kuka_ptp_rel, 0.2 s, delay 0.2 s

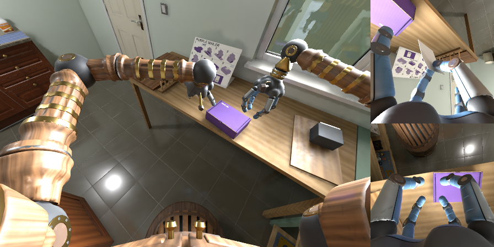R joints 66 87 -85 104 108 -97 43, 590 -349 1045, -23 25 -94, 97 -3 -25, 62, tips 0 -41 179, 41 0 179, 0 41 179, -41 0 179. L joints 20 91 -90 115 50 -94 54, 709 -61 1091, 66 1 -75, -58 65 -50, 0, tips 0 15 178, 123 0 174, 0 -2 176, -122 0 174. Torso joints 321. Base. Head 0 52. Camera 112 -3 1558, 61 0 -79, 0 -100 0

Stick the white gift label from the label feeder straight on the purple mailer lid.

R: GRIP(62.1)
L: SET_middle({middle_x 0.0, middle_y -1.0, middle_z -0.1})
